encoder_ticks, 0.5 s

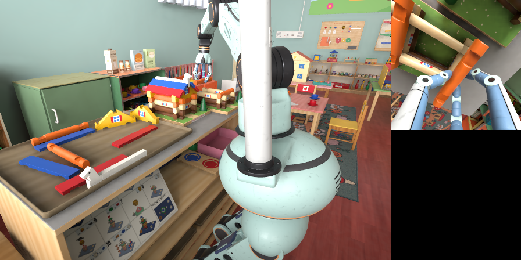R joints 47 51 51 7 73 -47, 442 -483 964, 1 1 -100, 100 -4 1, 29, tips 0 -17 149, 20 16 148, -22 14 147. Torso joints 265. Base. Camera -201 616 1197, 49 -78 -40, -84 -54 1
2586,2628,2626,2131,2877,1512,29,0,-17,149,20,16,148,-22,14,147,265,0,0,2048

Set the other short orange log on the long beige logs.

2583,2648,2648,2133,2835,1515,14,0,10,133,11,-4,141,-13,-5,140,265,0,0,2048
